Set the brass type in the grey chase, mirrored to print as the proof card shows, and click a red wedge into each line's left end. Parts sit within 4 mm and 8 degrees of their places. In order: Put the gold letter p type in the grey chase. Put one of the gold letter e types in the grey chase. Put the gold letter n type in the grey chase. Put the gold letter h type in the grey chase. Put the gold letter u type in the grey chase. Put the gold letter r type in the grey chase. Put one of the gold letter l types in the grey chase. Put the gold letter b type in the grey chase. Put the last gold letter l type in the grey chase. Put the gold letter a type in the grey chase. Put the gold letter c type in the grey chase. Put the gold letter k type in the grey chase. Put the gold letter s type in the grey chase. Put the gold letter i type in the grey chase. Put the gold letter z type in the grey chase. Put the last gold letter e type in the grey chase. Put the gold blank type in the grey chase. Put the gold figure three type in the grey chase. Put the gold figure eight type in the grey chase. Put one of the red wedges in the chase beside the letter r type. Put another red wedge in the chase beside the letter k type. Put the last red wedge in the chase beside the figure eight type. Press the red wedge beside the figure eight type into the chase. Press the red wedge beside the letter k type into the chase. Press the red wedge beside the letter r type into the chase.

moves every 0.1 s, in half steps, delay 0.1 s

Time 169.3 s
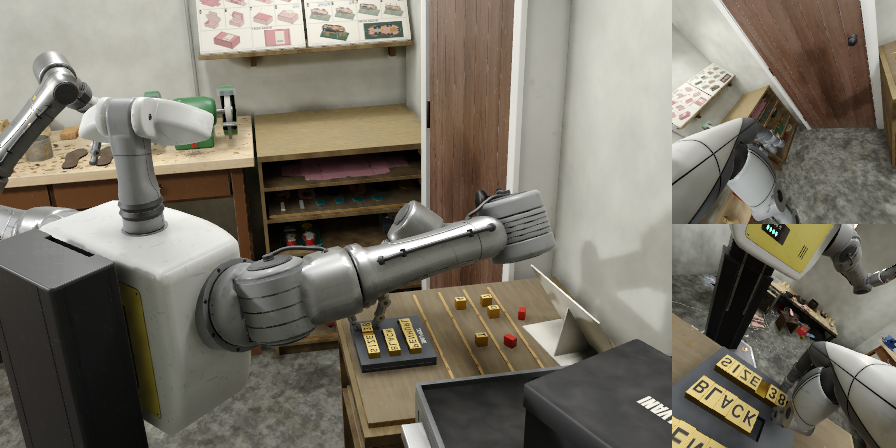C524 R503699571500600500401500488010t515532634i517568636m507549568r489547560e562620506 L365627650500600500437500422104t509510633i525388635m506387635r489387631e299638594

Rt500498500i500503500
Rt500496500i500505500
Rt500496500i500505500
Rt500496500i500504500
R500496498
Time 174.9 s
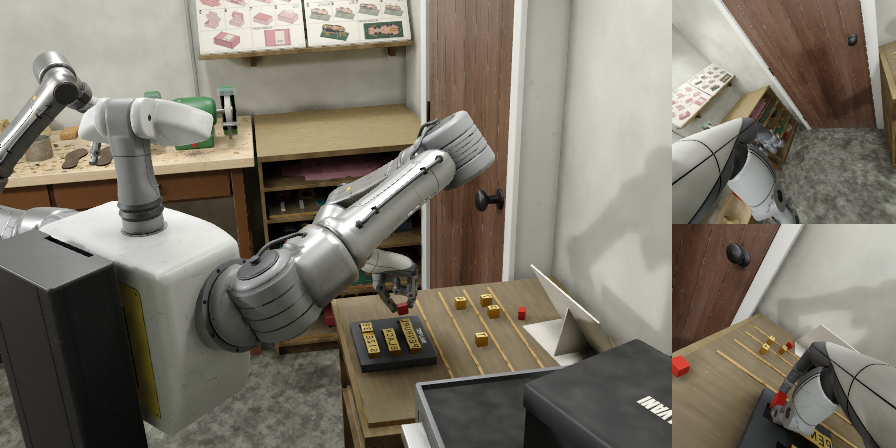C524 R522693579516599502598484513007t516534634i517566635m507548568r489546560e541596530 L365627650500600500437500422104t509510633i525388635m506387635r489387631e299638594

Rt502521493
R499500496t502521493
R501512494t502521493
R502522489502502500500t502521493
R500522492t502521493
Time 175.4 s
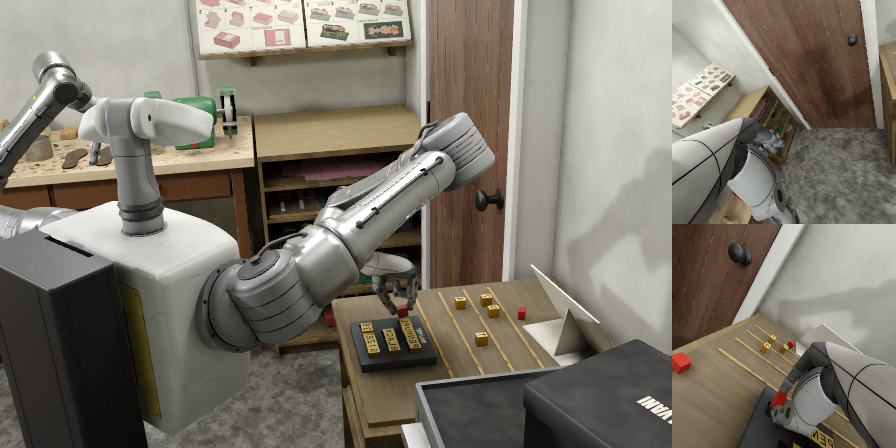C524 R522695578516599502598484513007t516534634i517566635m507548568r489546560e541598530 L365627650500600500437500422104t509510633i525388635m506387635r489387631e299638594

R499514494t502521493
R497506496t502521493
R497502496500500502500t502521493
R502502498498500511500t502521493
R506504499497500519500t502521493
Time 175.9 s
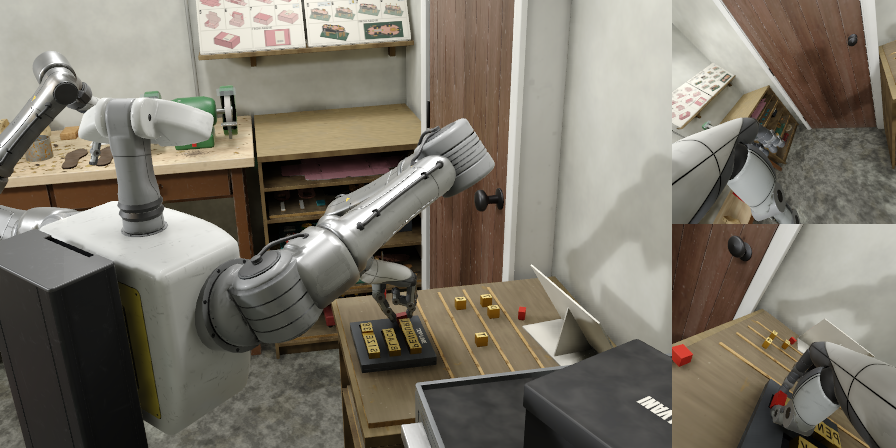C524 R522698578511599501599489513007t516534634i517566635m507548568r489546560e543599530 L365627650500600500437500422104t509510633i525388635m506387635r489387631e299638594

R508508499498500521500t502520493
R508508499497500519500t502520493
Rt502520493
R502500498501500504500t502520493
Rt502520493
